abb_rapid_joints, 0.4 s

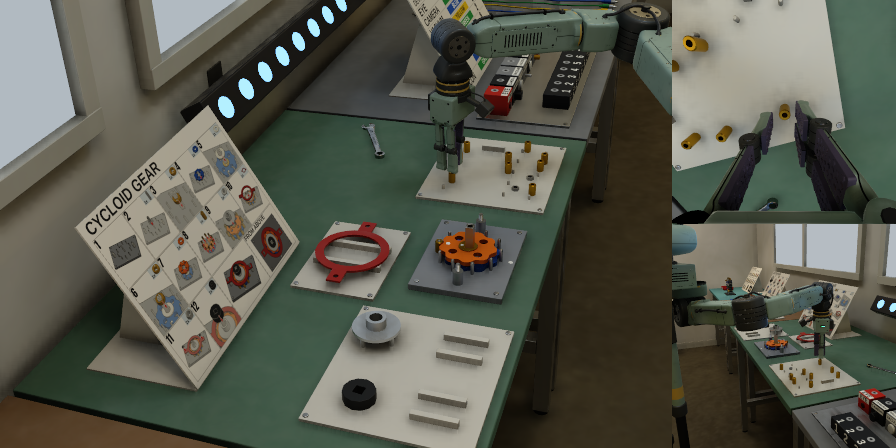R joints 86 96 -85 104 97 -93 51, 637 -279 52, 0 0 -100, 55 83 0, 24. Torso joints 570. Base. Camera 679 1383 912, 10 -85 -52, -99 -8 -6
MoveAbsJ [86.3,96.3,-85.4,103.7,97.0,-93.0,51.3], vmax, fine, tool0;
g_MoveTo 23.8;
Set_torso [570.1];
Set_base [0.0,0.0,0.0];

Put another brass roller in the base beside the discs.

MoveAbsJ [86.2,95.4,-86.4,104.0,95.9,-92.3,52.0], vmax, fine, tool0;
Set_base [0.0,-0.1,0.0];
